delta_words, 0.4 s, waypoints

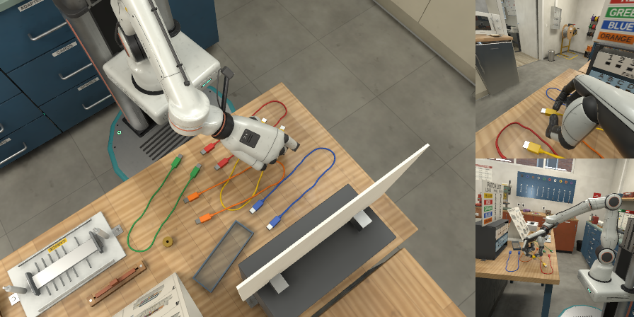R 70 910 460, 33 87 37, 82 -7 -57, 1, tips 25 50 154, 27 80 157, 9 64 88, -15 62 79, -32 60 72. Base. Camera 955, -4 91 41, 100 4 0

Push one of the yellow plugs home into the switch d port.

R left 6 up 17 near 25 tipnear 3 cw 17 tipright 4 close 1t503519491i503482489m500500501r500500499l500500500 B500500500
